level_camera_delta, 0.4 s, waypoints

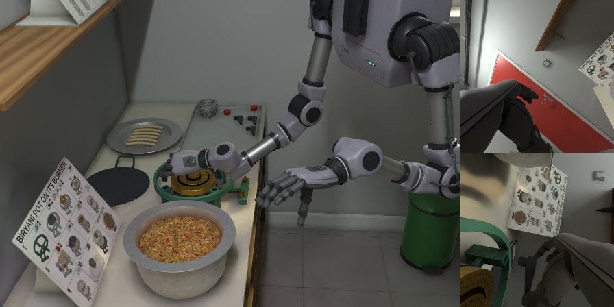R -238 965 1547, -57 45 69, -81 -16 -57, 42, tips 14 7 124, 24 84 126, 5 45 63, -12 43 56, -28 40 50. L 89 722 968, -53 74 -41, 78 62 12, 96, tips 15 12 123, 26 -105 124, 5 -106 125, -16 -106 122, -40 -102 103. Base. Camera 1122, -2 51 86, 100 4 0

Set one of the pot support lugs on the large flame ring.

R497520500500498491485t506538492i497464491m500500500r500500500l500500500 L500500500 B500500500
